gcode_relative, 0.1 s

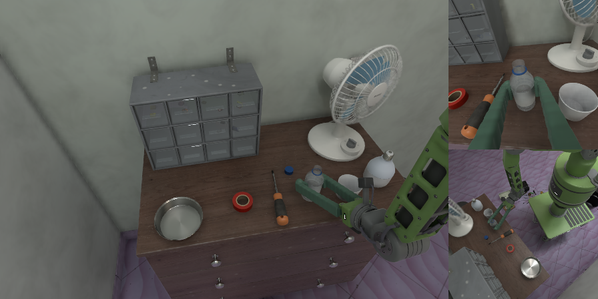R 724 28 59, 80 33 -50, 38 -92 0, 53. Camera 193 227 742, 70 10 -71, 9 -99 -5

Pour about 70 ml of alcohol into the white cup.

G91 G1 X0.0 Y0.0 Z0.0 A0.0 B0.0 C0.0 S50.5
